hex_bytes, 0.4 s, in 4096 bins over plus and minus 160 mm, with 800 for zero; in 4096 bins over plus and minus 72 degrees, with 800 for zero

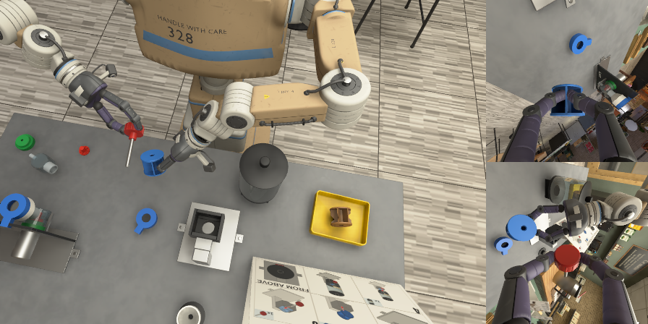R -223 619 325, 71 47 -52, 54 -84 -3, 32, tips 0 -25 145, 0 24 146. L -184 761 292, -64 75 -17, -38 -50 -78, 0, tips 0 6 145, 0 -7 146. Base. Camera 1740, 3 93 37, 100 -3 0

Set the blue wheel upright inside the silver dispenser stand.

800800800800800800DDE800800800800800800B13A0C51D79A981B3CFFF800800800800800800800800800
